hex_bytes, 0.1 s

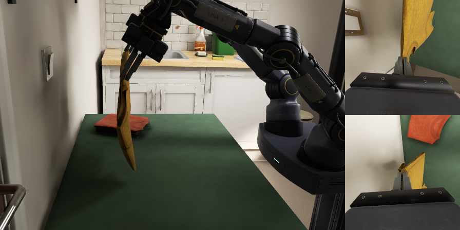R -157 165 1232, -51 86 -5, 86 51 9, 3. L -113 177 843, -49 87 -5, 86 50 9, 3. Base. Camera 551, 1 32 95, 100 -4 0

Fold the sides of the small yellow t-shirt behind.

8027FF7FC800800800FFF800800800800800800FFF800800800
